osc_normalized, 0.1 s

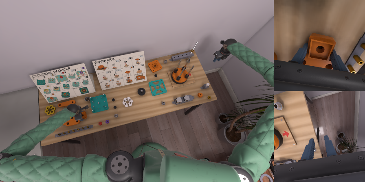R 936 -436 181, 1 0 -100, 33 -94 1, 28. L 398 673 17, -1 3 -100, -94 -33 0, 60. Base. Camera 170 178 1329, 35 3 -94, 8 -100 0

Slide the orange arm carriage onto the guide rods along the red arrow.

[0.000, 0.000, 0.000, 0.000, 0.000, 0.000, 0.50, 0.013, -0.014, 0.127, 0.004, 0.002, -0.014, 0.10, 0.000, 0.000, 0.000]
